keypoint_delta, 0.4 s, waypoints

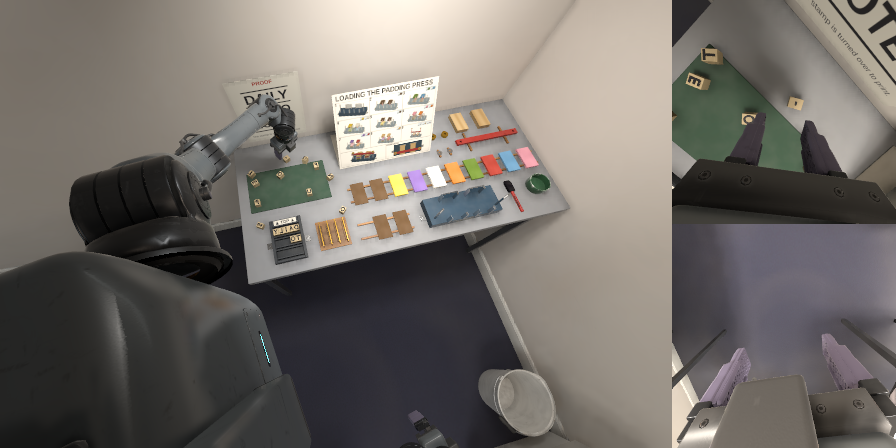R 219 783 -265, 0 100 0, 41 0 -91, 94. L -210 857 647, -21 96 17, 66 1 75, 46. Base. Head 66 69. Camera 1769, 0 93 36, 100 0 0

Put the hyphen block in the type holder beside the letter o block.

R500501499 L497488524504498506496499514 B500500500
